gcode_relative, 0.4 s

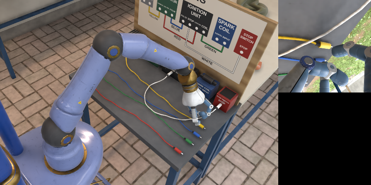R 527 -282 31, -1 -50 -86, -1 -86 50, 31, tips 0 28 101, 19 11 132, -19 10 132. Base. Camera -163 -535 910, 52 44 -73, 69 -72 5

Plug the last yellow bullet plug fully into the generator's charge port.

G91 G1 X1.1 Y0.4 Z-26.3 A-0.2 B-0.1 C-0.3 S31.7
M100 (thumb) 0.0 0.1 1.0
